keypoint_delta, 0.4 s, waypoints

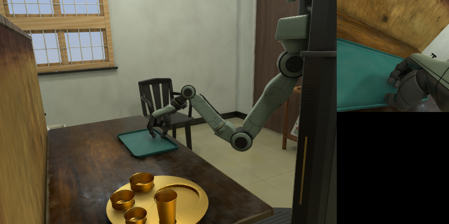R -72 439 1233, -16 98 -7, -98 -16 10, 23, tips 20 35 148, 30 77 150, 8 77 150, -13 48 80. Base. Camera 1185, -1 25 97, 100 5 0

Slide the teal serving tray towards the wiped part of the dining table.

R492490497505500500496499501t498497501i500500500m500500500r500500500 B500500500
